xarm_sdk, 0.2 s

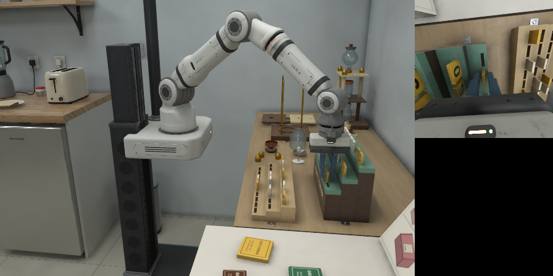R 606 -325 121, 1 0 -100, -100 0 -1, 18. Base. Camera 445 -1396 577, -18 93 -31, 98 18 -3
arm.set_servo_cartesian([605.6, -324.7, 121.4, -179.7, -0.2, -90.0])
arm.set_gripper_position(139)
base.move(0.0, 0.0, 0.0)

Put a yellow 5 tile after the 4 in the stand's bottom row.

arm.set_servo_cartesian([604.9, -324.1, 132.6, -179.7, -0.1, -90.0])
base.move(0.2, 0.0, 0.0)
